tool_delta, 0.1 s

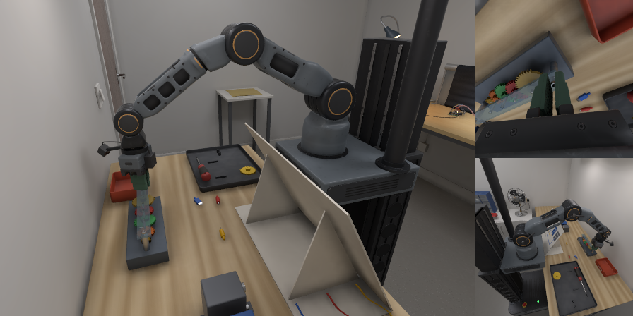R -271 401 682, 1 100 0, 7 0 100, 8. Base. Camera 498, 0 43 90, 100 1 0

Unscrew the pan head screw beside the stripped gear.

R500501500500500554506
